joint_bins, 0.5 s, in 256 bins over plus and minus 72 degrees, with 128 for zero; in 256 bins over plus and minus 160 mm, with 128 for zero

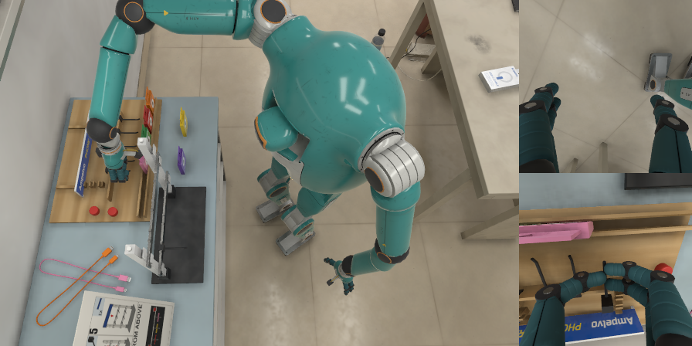R joints 101 53 -118 82 110 -47 -20, 544 -244 834, 9 4 -100, 50 86 8, 0, tips 0 -8 129, 12 7 130, -12 6 130. L joints 4 30 -69 41 -154 12 -41, 31 364 351, 1 0 -100, 2 -100 0, 126, tips 0 75 145, 12 -74 147, -12 -74 147. Torso joints 479. Base. Camera 452 364 1916, -23 -33 -92, -85 53 3

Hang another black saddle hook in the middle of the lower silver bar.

153 147 123 162 125 120 144 0 128 128 128 128 128 128 128 128 128 128 128 128 128 128 128 128 255 128 128 128 128 128 128 128 128 128 128 128 128 128
